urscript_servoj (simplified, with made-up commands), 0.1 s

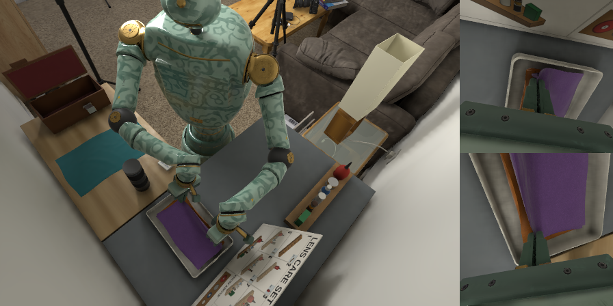R joints 78 -6 -84 73 91 -117 -124, 502 72 34, 21 -13 -97, 84 -49 25, 2. L joints 55 30 -36 82 83 -110 -57, 607 251 36, 22 -13 -97, 84 -48 26, 2. Torso joints 264. Base. Camera 797 297 935, -52 -10 -85, -29 96 6
right: servoj([1.3529, -0.1106, -1.4704, 1.2694, 1.5900, -2.0410, -2.1557])
right: rq_move(250)
left: servoj([0.9582, 0.5284, -0.6226, 1.4347, 1.4510, -1.9277, -1.0033])
left: rq_move(250)
set_torso([0.264])
set_base([0.000, 0.000, 0.0000])

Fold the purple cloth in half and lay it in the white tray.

right: servoj([1.3398, -0.1155, -1.4803, 1.2728, 1.5777, -2.0338, -2.1464])
right: rq_move(255)
left: servoj([0.9365, 0.5402, -0.6199, 1.4489, 1.4430, -1.9124, -1.0108])
left: rq_move(255)
set_base([0.000, 0.000, -0.0002])
